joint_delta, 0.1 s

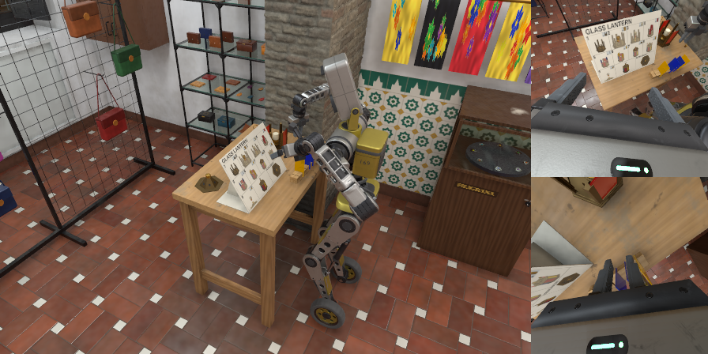R joints 102 55 -96 123 -87 93 98, 374 -211 174, 5 -8 -100, -50 -87 4, 24. L joints 94 134 -40 132 -34 80 -22, 205 335 406, 66 -41 -63, -58 -81 -9, 110. Torso joints 431. Base. Camera -295 1506 1223, 36 -72 -59, -89 -45 -1

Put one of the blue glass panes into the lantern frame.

R497516517565522494466500 B500500500
